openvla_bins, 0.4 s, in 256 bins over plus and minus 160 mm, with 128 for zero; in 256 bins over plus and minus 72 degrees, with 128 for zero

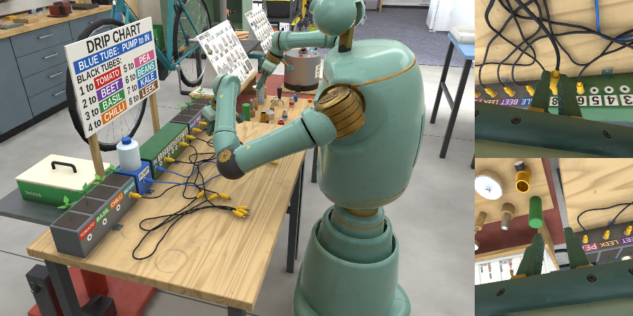R 96 -309 1637, -39 74 55, -30 47 -83, 30. L -92 -96 1380, -28 63 73, -72 36 -59, 12. Base. Camera 692, -2 -87 -49

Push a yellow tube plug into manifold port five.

128 128 128 128 128 128 69 71 157 121 128 90 107 0 128 128 128
